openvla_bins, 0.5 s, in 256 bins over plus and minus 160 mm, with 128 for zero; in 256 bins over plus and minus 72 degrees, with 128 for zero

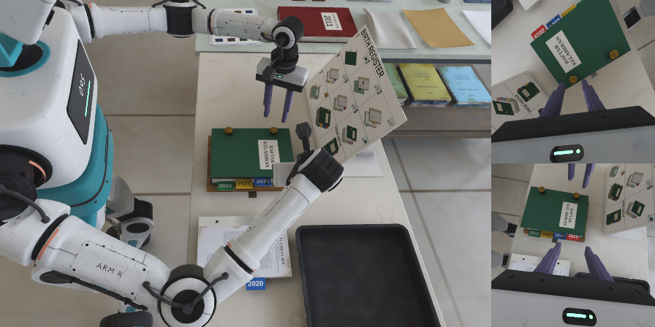R 112 36 835, -7 9 99, 100 -1 7, 60. L 89 -145 994, -5 64 77, -93 -32 21, 44. Base. Camera 1656, 5 -58 -81

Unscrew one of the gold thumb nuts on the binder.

128 128 128 128 128 128 120 129 135 141 134 129 129 87 128 128 128
